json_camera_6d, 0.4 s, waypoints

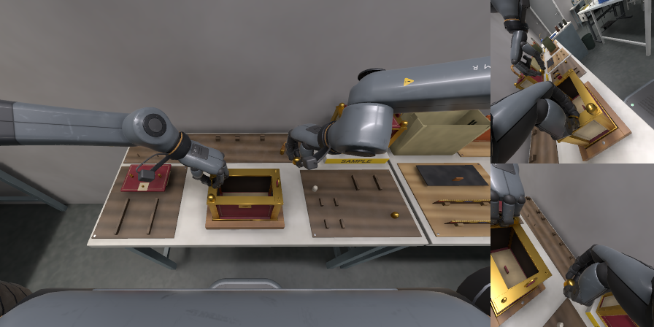R 137 -13 537, 1 57 82, -39 -75 53, 11, tips 17 32 123, 25 59 125, 6 59 125, -14 43 56. L -88 52 548, 0 57 82, -100 0 0, 0, tips 16 -38 122, 24 -53 124, 6 -54 124, -13 -42 57. Base. Head 0 55. Camera 1405, 0 -57 -82
{"right": {"position": [0.137, -0.013, 0.537], "rotation": [-0.919, 0.330, -0.217, -0.395, -0.753, 0.526], "gripper": 0.011, "thumb": [0.017, 0.032, 0.123], "index": [0.025, 0.059, 0.125], "middle": [0.006, 0.059, 0.125], "ring": [-0.014, 0.043, 0.056]}, "left": {"position": [-0.088, 0.052, 0.548], "rotation": [0.004, 0.822, -0.570, -1.000, 0.005, 0.001], "gripper": 0.000, "thumb": [0.016, -0.038, 0.122], "index": [0.024, -0.053, 0.124], "middle": [0.006, -0.054, 0.124], "ring": [-0.013, -0.042, 0.057]}, "base": [0.000, 0.000, 0.000], "head": [-0.001, 0.960]}

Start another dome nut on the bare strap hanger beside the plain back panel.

{"right": {"position": [0.093, -0.006, 0.548], "rotation": [-0.747, 0.546, -0.379, -0.665, -0.613, 0.427], "gripper": 0.000, "thumb": [0.017, 0.044, 0.120], "index": [0.025, 0.053, 0.123], "middle": [0.006, 0.053, 0.123], "ring": [-0.013, 0.042, 0.056]}, "left": {"position": [-0.088, 0.054, 0.553], "rotation": [0.007, 0.820, -0.573, -1.000, 0.006, -0.003], "gripper": 0.000, "thumb": [0.024, -0.076, 0.100], "index": [0.022, -0.034, 0.113], "middle": [0.006, -0.034, 0.112], "ring": [-0.013, -0.041, 0.057]}, "base": [0.000, 0.000, 0.000], "head": [0.001, 0.960]}
